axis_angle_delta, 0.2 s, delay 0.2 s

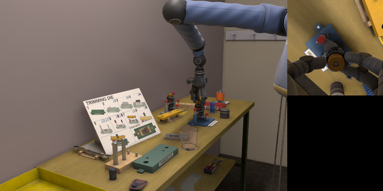R 450 -535 120, 0 -3 -100, 26 -97 3, 34, tips 0 -29 158, 15 28 160, -15 28 161. Base. Camera 791 1245 573, 0 -98 -22, -100 1 -3

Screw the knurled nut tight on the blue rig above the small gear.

position: 0.0 0.0 0.0; rotation: 0.01 -0.02 1.00 23.5; gripper: 2.6; thumb: 0.0 0.4 0.0; index: 0.0 -0.4 -0.1; middle: 0.0 -0.5 -0.1
base: 0.0 0.0 0.0
